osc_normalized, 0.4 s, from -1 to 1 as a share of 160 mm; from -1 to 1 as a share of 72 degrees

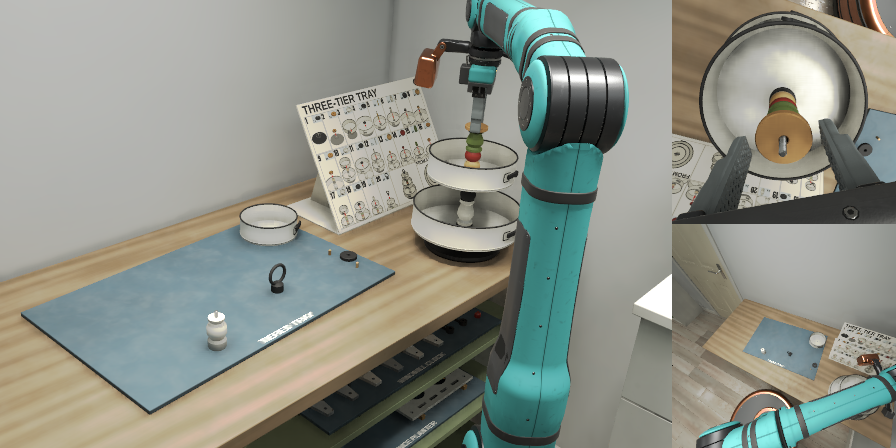R 629 1 1035, 0 0 -100, -96 26 0, 58. Camera -835 310 1497, 90 -2 -43, 0 -100 4

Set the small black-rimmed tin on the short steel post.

[-0.021, 0.157, 0.272, 0.000, 0.000, 0.000, -0.06]
